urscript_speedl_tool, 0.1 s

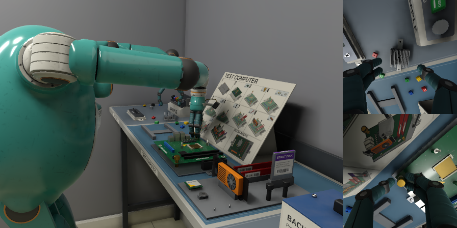R 107 330 1091, 0 100 -1, -33 0 -94, 21, tips 0 -20 146, 12 19 146, -12 18 147. L 0 284 1455, -1 100 1, 100 1 2, 75, tips 0 47 145, 12 -46 146, -12 -46 147. Base. Camera 1223, 0 23 97, 100 -2 0

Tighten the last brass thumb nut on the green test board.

speedl(in_tool([-0.004, 0.005, -0.002, 0.00, 0.01, -1.97]), a=5) # right
rq_move(212) # right
set_thumb([0.000, 0.000, 0.000]) # right
set_index([0.000, 0.000, 0.000]) # right
set_middle([0.000, 0.000, 0.000]) # right
speedl(in_tool([0.000, 0.000, 0.000, 0.00, 0.00, 0.00]), a=5) # left
rq_move(102) # left
set_thumb([0.000, 0.000, 0.000]) # left
set_index([0.000, 0.000, 0.000]) # left
set_middle([0.000, 0.000, 0.000]) # left
set_base([0.000, 0.000, 0.00])
